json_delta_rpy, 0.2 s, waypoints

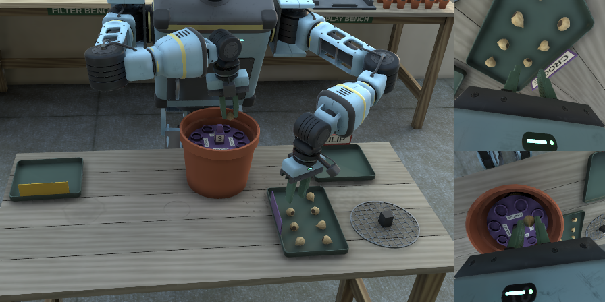R 318 34 966, 1 12 -99, -1 99 12, 22. L 537 189 841, -1 -7 -100, 48 -88 6, 35. Base. Camera 1642 -188 1780, -81 13 -58, 13 99 5

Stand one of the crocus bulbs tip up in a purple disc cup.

{"right": {"position": {"x": -19.9, "y": -7.7, "z": -24.4}, "rotation": {"roll": -7.4, "pitch": 0.2, "yaw": 0.1}, "grip": 0.18}, "left": {"position": {"x": -0.2, "y": -0.8, "z": -16.6}, "rotation": {"roll": 3.9, "pitch": -0.3, "yaw": -4.0}}, "base": {"forward": -0.5, "left": -0.4, "turn_left": 0.0}}
